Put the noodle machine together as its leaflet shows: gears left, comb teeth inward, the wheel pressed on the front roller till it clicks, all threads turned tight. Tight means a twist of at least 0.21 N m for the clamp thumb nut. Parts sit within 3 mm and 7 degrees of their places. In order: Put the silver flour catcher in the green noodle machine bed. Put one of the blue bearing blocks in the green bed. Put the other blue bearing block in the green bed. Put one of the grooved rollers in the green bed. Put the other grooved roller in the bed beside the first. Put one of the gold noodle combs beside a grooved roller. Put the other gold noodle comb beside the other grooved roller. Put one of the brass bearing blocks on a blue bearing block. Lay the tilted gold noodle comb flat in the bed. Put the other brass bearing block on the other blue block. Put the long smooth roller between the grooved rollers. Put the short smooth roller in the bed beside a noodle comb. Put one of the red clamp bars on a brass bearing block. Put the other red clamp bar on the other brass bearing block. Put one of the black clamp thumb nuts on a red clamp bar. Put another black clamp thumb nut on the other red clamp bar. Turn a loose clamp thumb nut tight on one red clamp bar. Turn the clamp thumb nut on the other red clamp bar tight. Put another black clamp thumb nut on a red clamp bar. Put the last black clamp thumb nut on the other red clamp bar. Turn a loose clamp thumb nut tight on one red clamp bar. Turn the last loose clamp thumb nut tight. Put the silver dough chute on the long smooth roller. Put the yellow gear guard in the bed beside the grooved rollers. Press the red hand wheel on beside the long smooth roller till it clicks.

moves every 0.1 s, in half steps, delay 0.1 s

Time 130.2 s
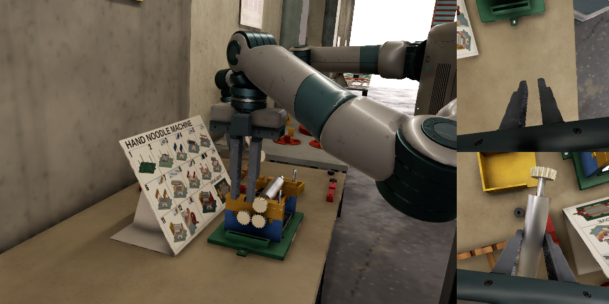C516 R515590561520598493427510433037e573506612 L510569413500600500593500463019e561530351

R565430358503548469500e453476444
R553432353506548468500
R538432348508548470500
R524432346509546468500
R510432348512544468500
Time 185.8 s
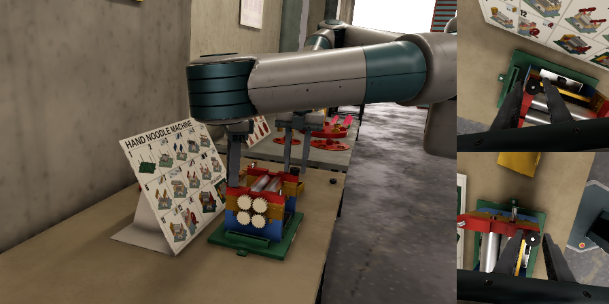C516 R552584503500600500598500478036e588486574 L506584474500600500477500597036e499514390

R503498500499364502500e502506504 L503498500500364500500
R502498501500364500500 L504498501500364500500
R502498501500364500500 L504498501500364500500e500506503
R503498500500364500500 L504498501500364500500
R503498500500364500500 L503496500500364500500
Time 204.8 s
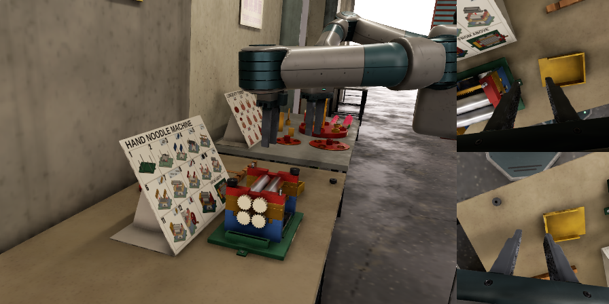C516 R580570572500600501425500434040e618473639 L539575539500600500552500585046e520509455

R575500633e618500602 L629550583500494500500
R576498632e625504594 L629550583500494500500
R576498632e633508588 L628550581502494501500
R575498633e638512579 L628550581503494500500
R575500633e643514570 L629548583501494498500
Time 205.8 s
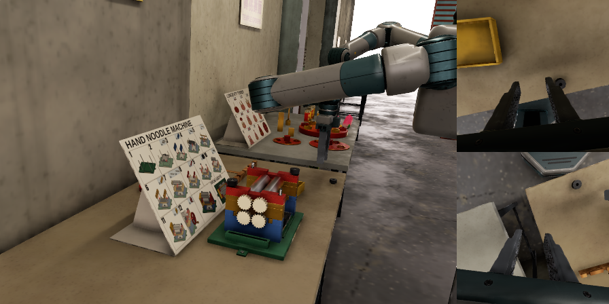C516 R611571629500600500425499434040e677476673 L594597576500600499545501590046e531530516

L588534555503496500500
L553520533503498500500
hold
R500498497500500500500
hold
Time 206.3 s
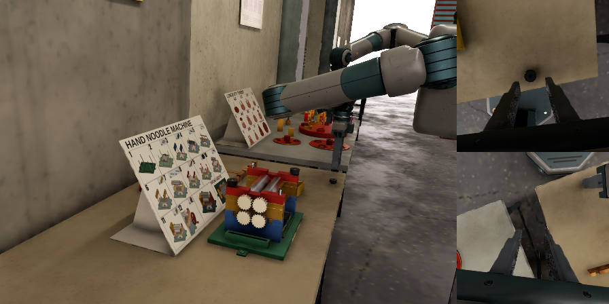C516 R614571635500600500425500434040e684478675 L608603586500600500542500591046e542537532

hold
hold
hold
R500498494 L500498494
R498498493
L498498496
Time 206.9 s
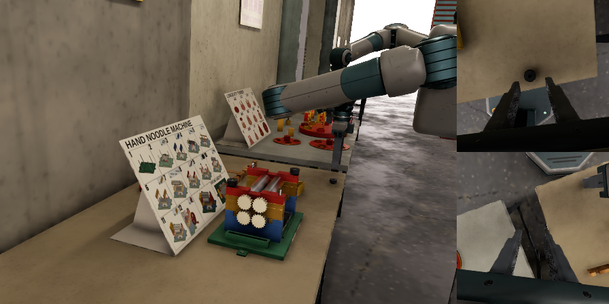C516 R614571635500600500425500434040e684478675 L608603586500600500542500591046e542537532

hold
hold
hold
L498532493500518500500
L495564490500534500500
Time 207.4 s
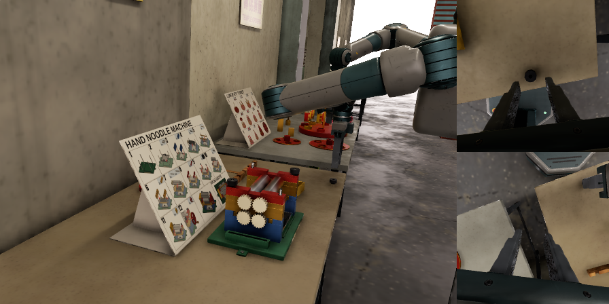C516 R614571634500600500425500434040e684478675 L608603585500600500543500590046e542537532

L495588490500536500500
L495584493500524500500
L498558496502512501500
hold
hold
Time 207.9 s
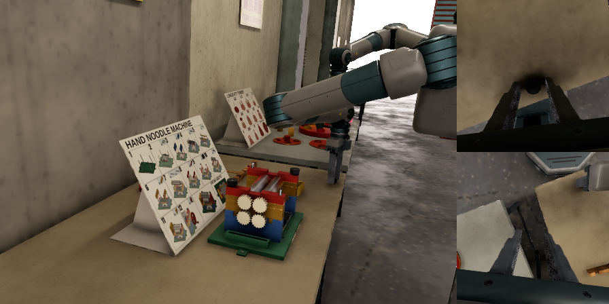C516 R614571634500600500425500434040e684478675 L607619584500600500559500581046e543544529

hold
L500498497500500500460
L500498497500500500460
L500498497500500500474
hold
L501494498
L501472498
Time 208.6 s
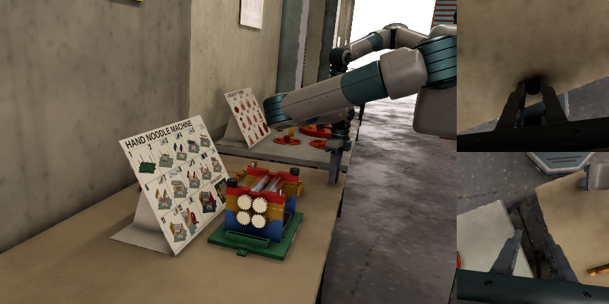C516 R614571634500600500425500434040e684478675 L607620584500600500559500580026e543544529

L501444498
L500410497
L500384497
L500368497
L500364497
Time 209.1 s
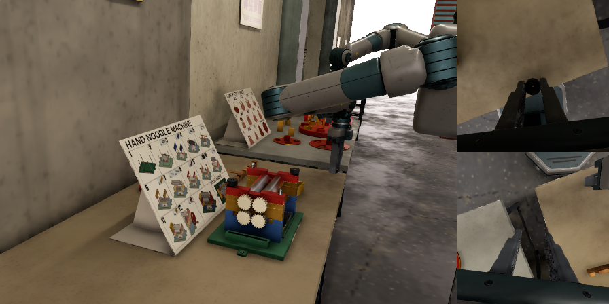C516 R614571634500600500425500434040e684478675 L607606584500600501559500581026e541536531

L501364496
L503366497
L503384497
L501408498
L500444497
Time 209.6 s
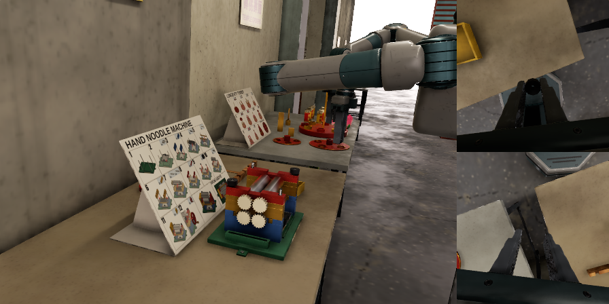C516 R614571634500600500425500434040e684478675 L607578584500600500559500580026e539518535

L500472497
hold
hold
hold
B500500502
B502501510
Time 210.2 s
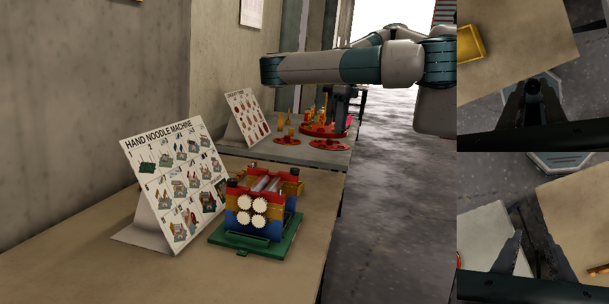C516 R614571634500600500425500434040e684478675 L607571584500600500559500580026e539513536

B504502522
B505503534
R495498496 B506504544
B508506553
B510506562
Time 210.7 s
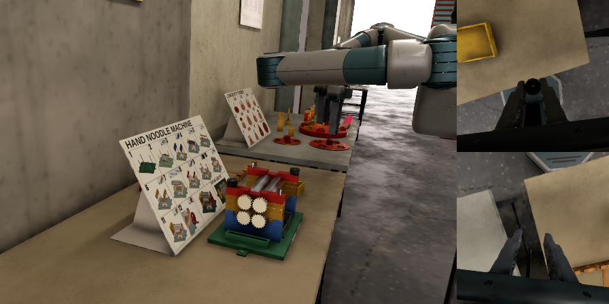C516 R600571628500600500431500427040e666478675 L598571578500600500551500586026e535513523

B510507569
B511507574
B511508577
B511508579
B511508579
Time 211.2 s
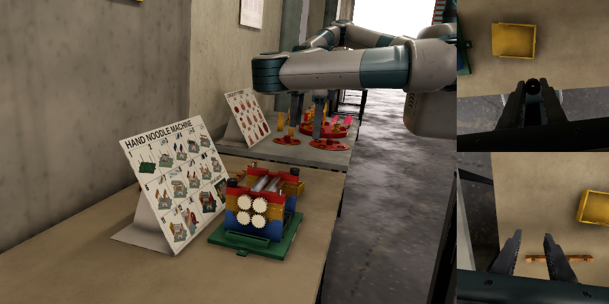C516 R566571605500600500452500412040e618478667 L577571556500600500528500596026e530513487

B512508578
B511508574
B510507568
B509506561
B508505553
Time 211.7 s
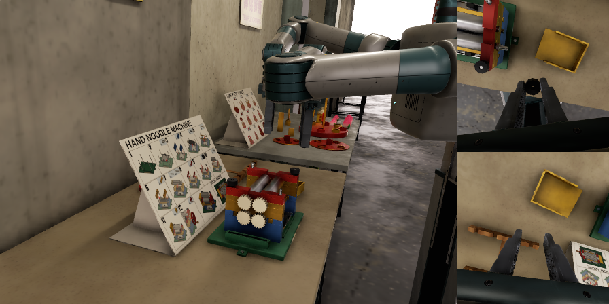C516 R538571571500600500479500402040e570478645 L562571526500600500500500600026e536513447

B506504543
B505503532
B503502521
hold
hold
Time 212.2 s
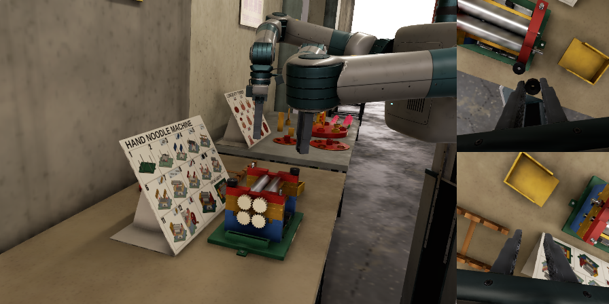C516 R527571550500600500493500400040e548478628 L557571510500600500486500599026e543513428

hold
hold
hold
hold
hold
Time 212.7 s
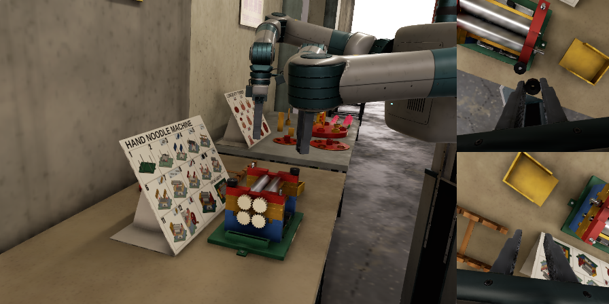C516 R527571550500600500493500400040e548478628 L557571510500600500485500599026e543513427

hold
hold
R487508521500498500506 L499498492500482500500
R471522543500494500500 L494500482500460500500
R446538572500492500500 L489500470500436500500
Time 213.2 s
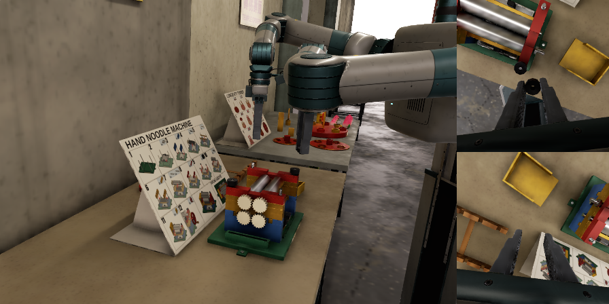C516 R526571551500600500494500400046e548478629 L557571510500600500483500599026e543513427

R428548586500490500500 L488500465500420500500
R413556591500488500500e516538527 L486500461500410500500
R403560585502486501500 L486500459500406500500
R395560573500486503500 L484500457500406500500
R387560561500486503500 L486502459500406500500e510478458
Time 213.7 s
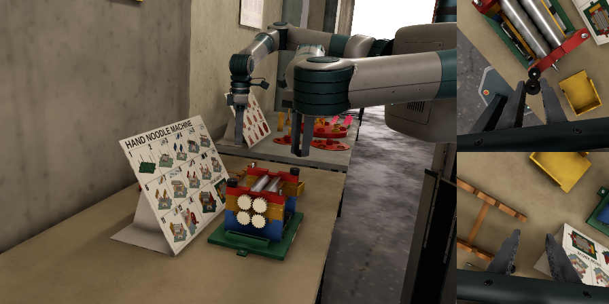C516 R511582568501600499502499400046e553486636 L554571503500600500431500573026e545515419

R380560547500486503500 L484502460499406502500e509468453
R373560533500486503500 L484500460499406502500
R370558520502486504500 L484500460502406501500
R373556507502486504500 L486500459502406501500
R388548496502488504500 L486500459500406500500
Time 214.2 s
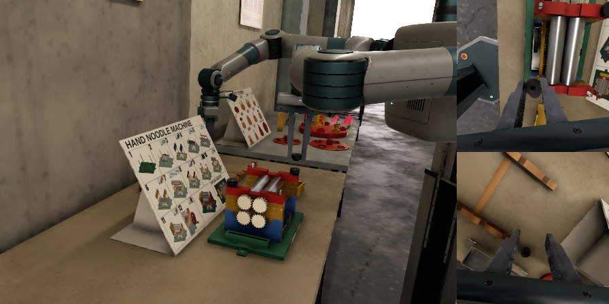C516 R484595579501600499512499401046e545495628 L550572494500600499400500510026e547511410

R408536490500492503500 L486500459500406500500
R444520489500496503500 L487500460500406500500
L487500460500406500500
L487500460500406500500
R500496497 L486500461499406502500
